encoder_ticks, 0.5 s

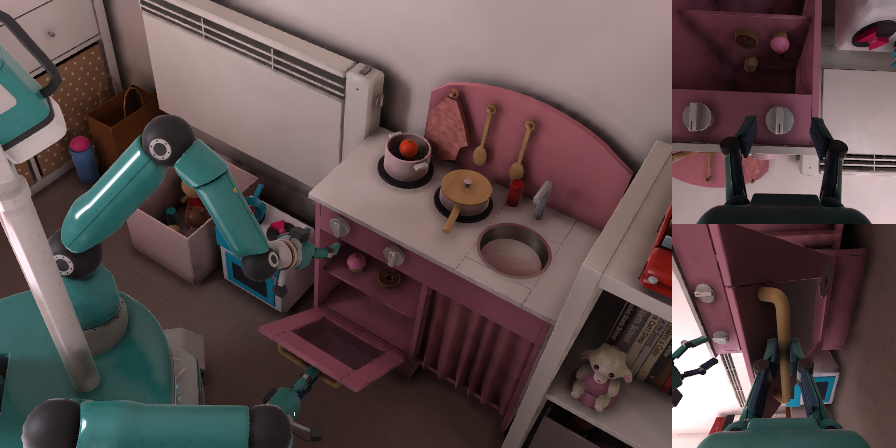R joints 8 87 107 -49 -84 65, 525 32 223, 71 71 -1, -1 -1 -100, 13. L joints -19 38 118 -103 68 141, 565 223 448, 61 61 -50, -71 71 0, 68. Torso joints 6. Camera 373 -817 1625, 15 67 -73, 98 -18 3
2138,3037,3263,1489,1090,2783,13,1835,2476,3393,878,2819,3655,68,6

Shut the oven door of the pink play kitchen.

1973,2893,3275,1646,1209,2890,0,1768,2323,3414,992,2838,3510,96,6
